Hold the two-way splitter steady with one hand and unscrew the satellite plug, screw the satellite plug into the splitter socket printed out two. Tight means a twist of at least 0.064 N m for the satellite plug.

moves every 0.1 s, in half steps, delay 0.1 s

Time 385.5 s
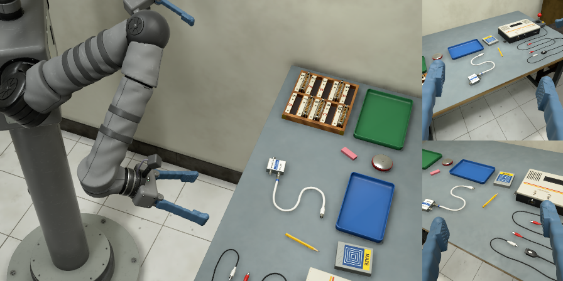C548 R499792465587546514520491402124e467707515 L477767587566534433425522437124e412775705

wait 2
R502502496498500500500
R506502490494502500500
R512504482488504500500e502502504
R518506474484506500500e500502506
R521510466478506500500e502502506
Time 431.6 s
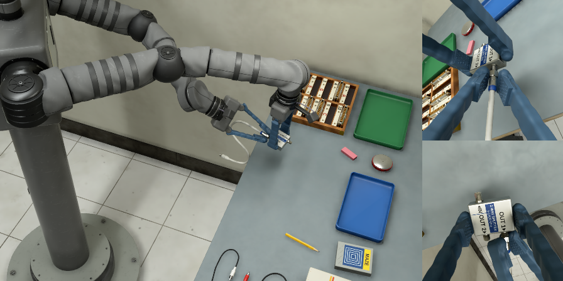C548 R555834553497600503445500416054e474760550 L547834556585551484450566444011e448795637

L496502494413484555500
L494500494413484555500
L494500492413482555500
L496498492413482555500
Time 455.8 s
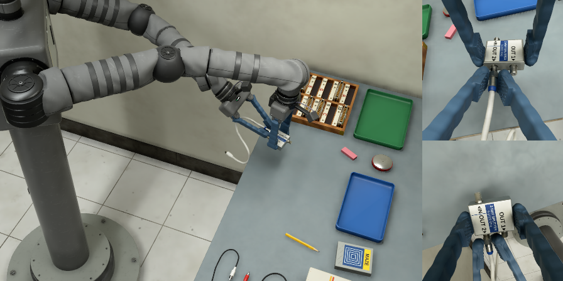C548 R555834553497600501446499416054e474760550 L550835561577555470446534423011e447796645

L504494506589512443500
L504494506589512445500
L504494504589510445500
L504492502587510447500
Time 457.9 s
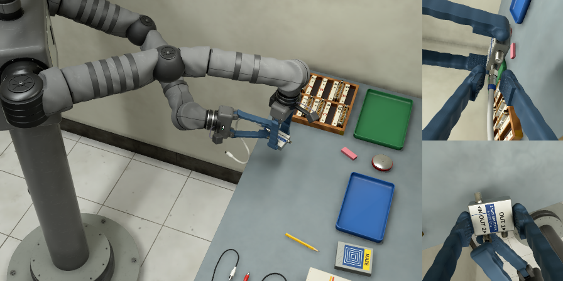C548 R555834553497600502445500416054e474760550 L551833562599516494484598493021e447798634

L490506502395488568500
L492506498391488570500
L494504492389488572500
L494502490389488572500
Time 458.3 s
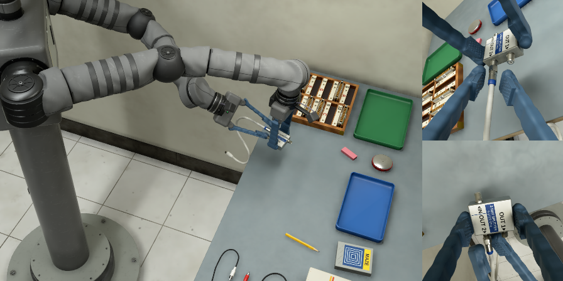C548 R555834553497600502445500416054e474760550 L549835562586547481453563438021e446798642

L494502492389488572500e493496540
L494500490389488572500e491502534
L494498492389488572500e488512524
L496494492389488572500e484528508
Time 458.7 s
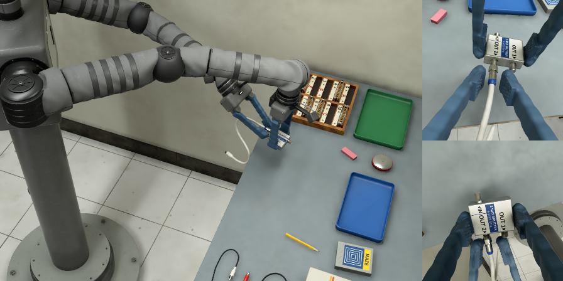C548 R555834553497600502445500416054e474760550 L548835560565558451447489416021e445797649

L498492494389488572500
L500492494387488572500
L504492490387488570500
L506492490391488568500
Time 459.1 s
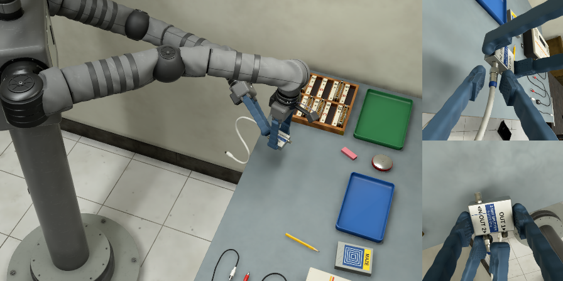C548 R555834553497600502445500416054e474760550 L548834559548540422473422444021e442803648

L506492490409490555500
L502494494433492541486
L500496496462496523500e495514460
L500500498
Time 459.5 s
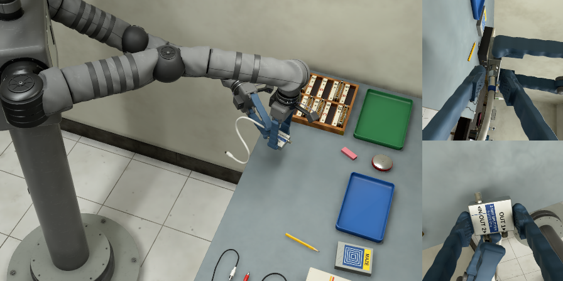C548 R555834553497600502445500416054e474760550 L549833558544511411505401490021e440810635

hold
hold
hold
hold
L500502500514500492504
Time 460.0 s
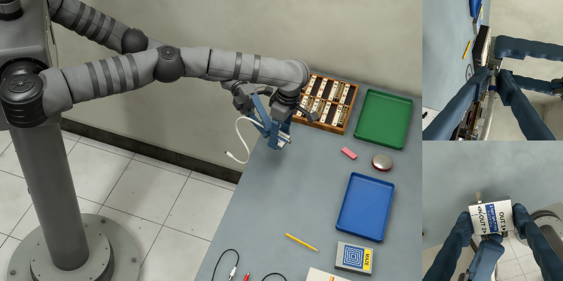C548 R555834553497600502445500416054e474760549 L549833558544509411507400494010e440810632

L500504500532502479500
L500506502555506465500
L500506502571508453500
L502508504583510445500e513468558
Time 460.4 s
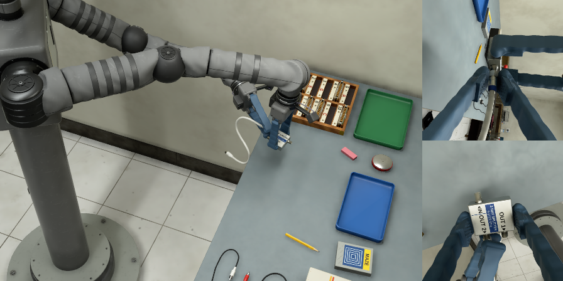C548 R555834553496600502445500416054e474760549 L549833558545522413494404473011e440810636

L502506504585512443500e517460556
L502506506587512443500
L502506506587512443500
L504504506587512443500
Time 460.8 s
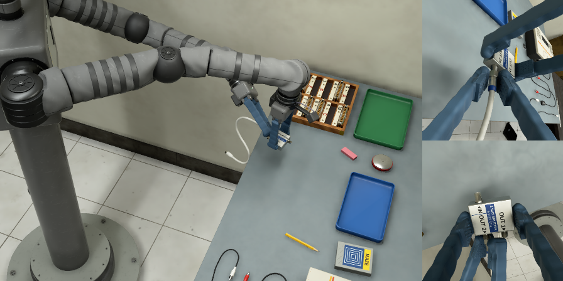C548 R555834553496600502445500416054e474760549 L549835559552547429463437431011e442804645

L504504506587512443500
L504502508587512443500e510484492
L504500508587512443500
L506498506587512443500
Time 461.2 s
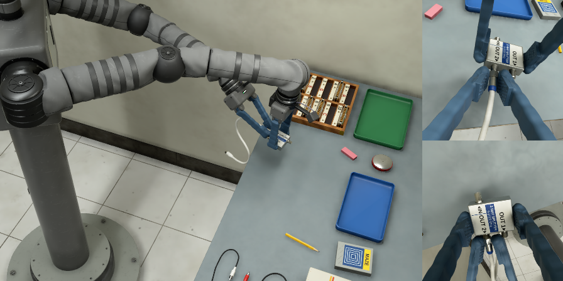C548 R555834553496600501445499416054e474760549 L550835560567558453446495416011e445798648

L506498506589510443500
L506496506589510443500
L504496506589510443500
L504494506587510445500
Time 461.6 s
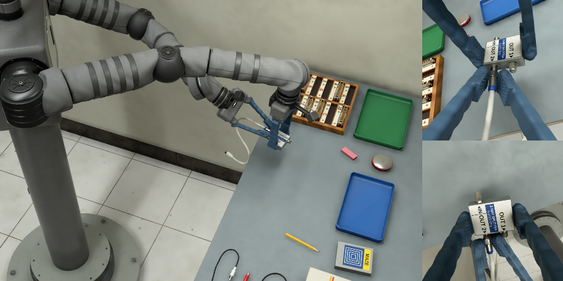C548 R555834553497600501445499416054e474760550 L551835561584549478450555433011e446798643

L504494504587510445500
L504492502589510445500
L502492502587510447500
L502492500571508457500
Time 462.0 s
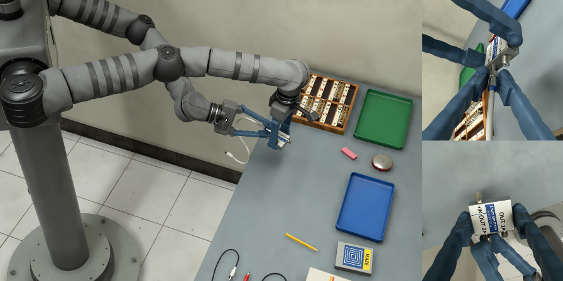C548 R555834553497600502445500416054e474760550 L551834562597525493475594476011e446800637

L500494500552506469500
L500496500530504484500
hold
hold
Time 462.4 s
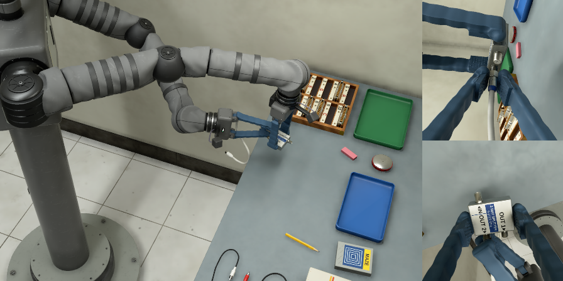C548 R555834553496600502445500416054e474760549 L552833562600508494492600506011e446800633

L500500498500500500500
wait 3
L500500500500500500510
hold
hold
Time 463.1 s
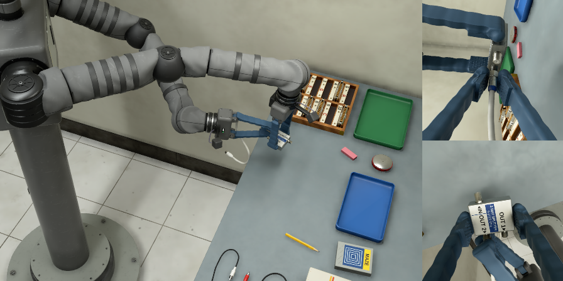C548 R555834553496600502445500416054e474760549 L552833562600508494493600506011e446800633

hold
hold
hold
L500502500490500506500
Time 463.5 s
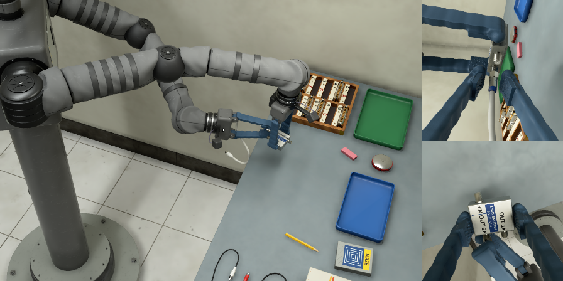C548 R555834553497600502445500416054e474760550 L552833562600508494493600506021e446800633

L498504502472498516500
L494506504445494533500
L490508506419492551500
L488508504401490564500
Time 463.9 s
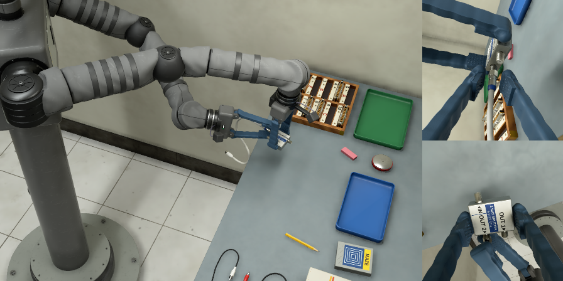C548 R555834553497600502445500416054e474760550 L551833562598518494481597486021e446800635

L490506500393490570500
L492504494389488572500
L494504492389490572500
L494502492389490574500
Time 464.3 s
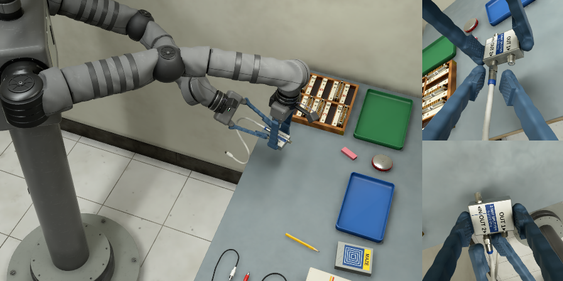C548 R555834553497600502445500416054e474760550 L549835562584549478450555433021e445800643

L494502492389490572500e495494538
L496498492389490572500e492502530
L494496490389490572500e486518514
L498492494389488572500e482534496
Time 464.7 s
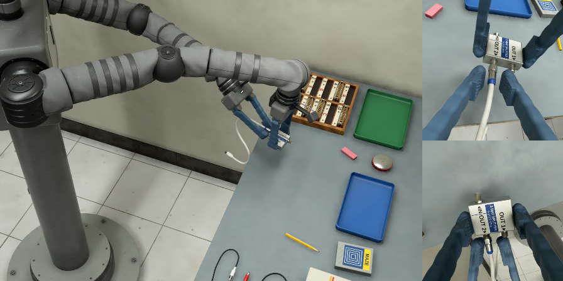C548 R555834553497600502445500416054e474760550 L548836560563556446448479417021e444799649

L498492494387488572500
L502492492387488572500
L506492490387490572500
L508490488399490562500
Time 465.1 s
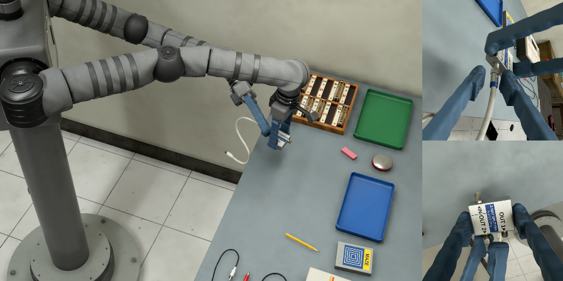C548 R555834553497600502445500416054e474760550 L548834559547535419477416451021e441806646

L504492490421492549500
L500494496448494531486
hold
L500498498490498506500
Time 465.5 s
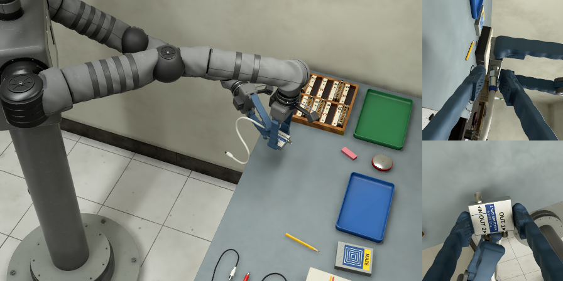C548 R555834553497600502445500416054e474760550 L549833558544509411505400492021e440810634

hold
L500500500
hold
L500502500508502494500
L500502500522502486504
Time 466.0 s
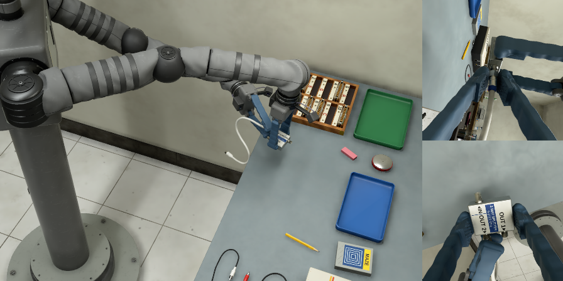C548 R555834553496600502445500416054e474760549 L549833558545508411507400494011e440811633

L500504500544504471500
L500506502563506459500
L502508502579510449500e507482546
L502508504585510443500e511474548
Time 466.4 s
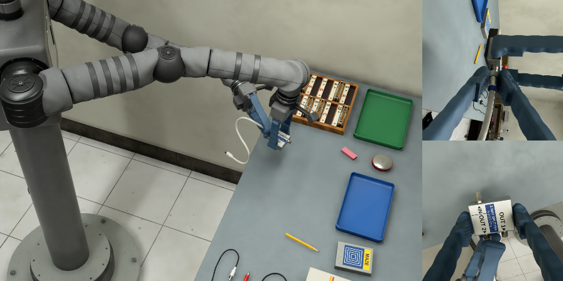C548 R555834553496600502445500416054e474760549 L549833558545518412496402478011e440810638

L502508504587510443500
L502506506587510443500
L504504506587510443500
L504504506587512443500
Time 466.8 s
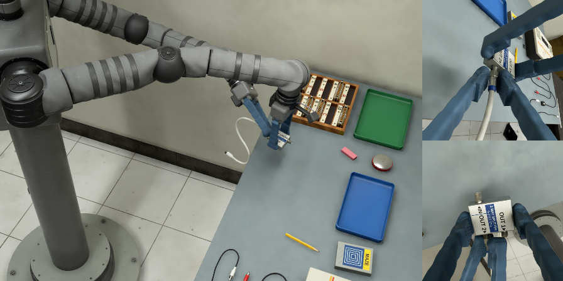C548 R555834553496600502445500416054e474760549 L549835559552547429462438432011e442804646

L504504506587512443500e510480498
L504502508587512443500e508494486
L506500506587510443500
L506498506587510443500
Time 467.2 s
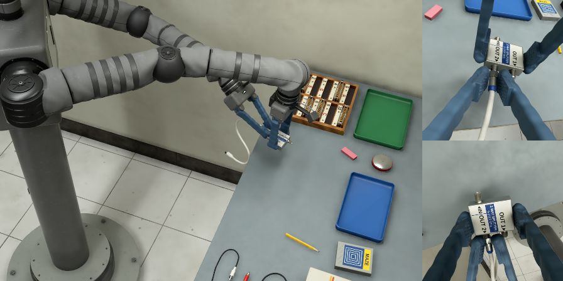C548 R555834553496600501445499416054e474760549 L550835560567557453446495416011e445799647

L506496506589510443500
L506496506589510443500
L506494506589510443500
L504494504589510445500
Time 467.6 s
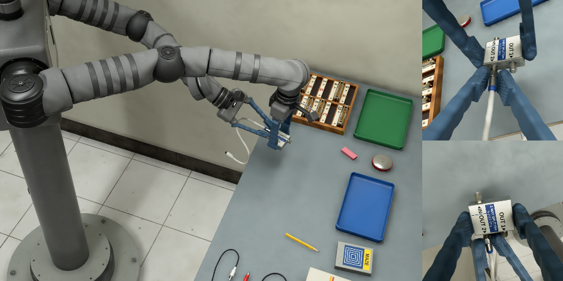C548 R555834553497600501445499416054e474760550 L551835561585548478451555433011e445800642

L504492504589510445500
L504492502589508445500
L502492502579508451500
L502494500561506461500
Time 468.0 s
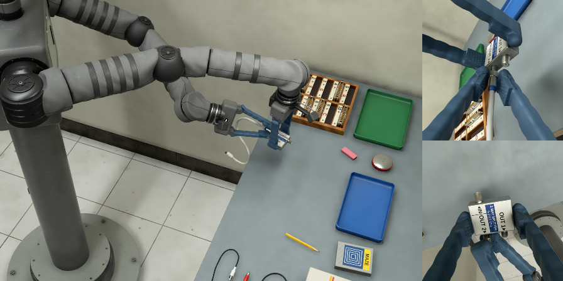C548 R555834553497600502445500416054e474760550 L551834562597524492475594476011e445801636

L502496500540504475500
hold
L500498500
hold
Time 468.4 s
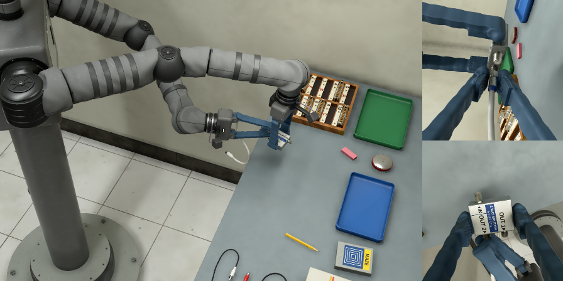C548 R555834553497600502445500416054e474760549 L552833562600507494494600505011e445802633

hold
hold
L500500500500500500510
hold
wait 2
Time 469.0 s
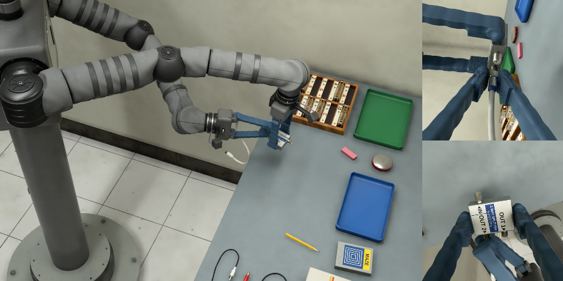C548 R555833553496600502445500416054e474760549 L552833562600507494494600506011e445802633

hold
hold
L500502500490500506500
L498504500472498516500
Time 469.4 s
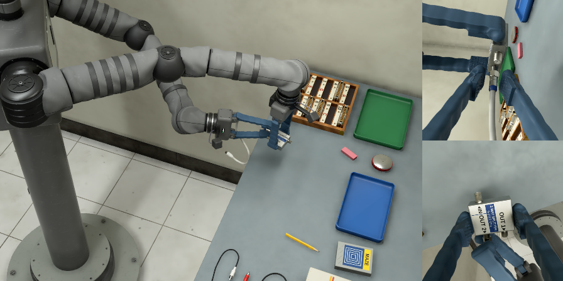C548 R555834553497600502445500416054e474760550 L552833562600507494494600506021e445802633

L494506504445496533500
L490508504419492551500
L488510504401492564500
L490508498391492570500
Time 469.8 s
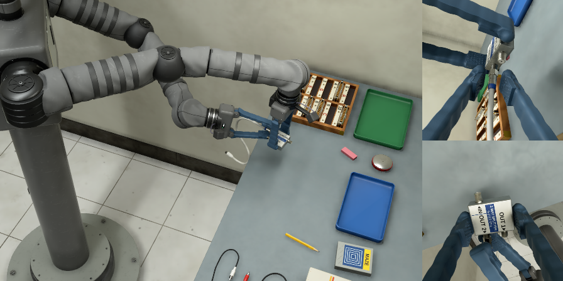C548 R555834553497600502445500416054e474760550 L551834562597521493478595479021e445802637

L494506496389490572500
L496502494389490572500
L494502490389492572500
L492502490389492572500e497490540
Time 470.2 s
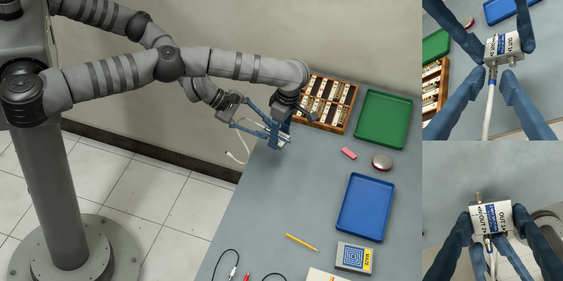C548 R555834553497600502445500416054e474760550 L549835562582550474449547428021e444801644

L494498490389492572500e495496532
L494496492391492572500e490510516
L498494494391492570500e484528496
L498494496391492570500e480548470
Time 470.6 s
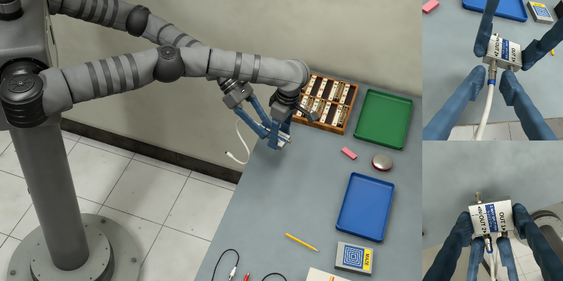C548 R555834553497600502445500416054e474760550 L548835560561554442449470419021e443800650

L502492492389490570500
L506490490387490572500
L506490488397492564500
L504492490417494551500
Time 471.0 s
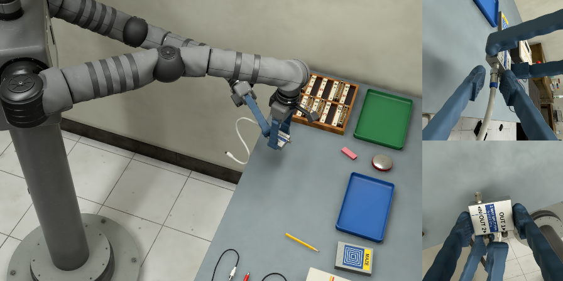C548 R555834553497600502445500416054e474760550 L548834559548534419475417450021e440808642

L500494494445496533486
L500498498
L500500500490498506500
hold
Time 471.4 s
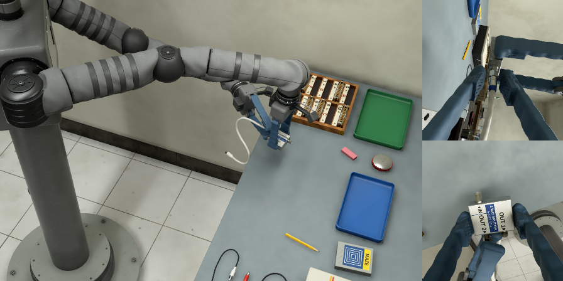C548 R555834553497600502445500416054e474760550 L549833558544507411504400495021e440810632

hold
L500500500
L500500500506500496500
L500502500520502488500
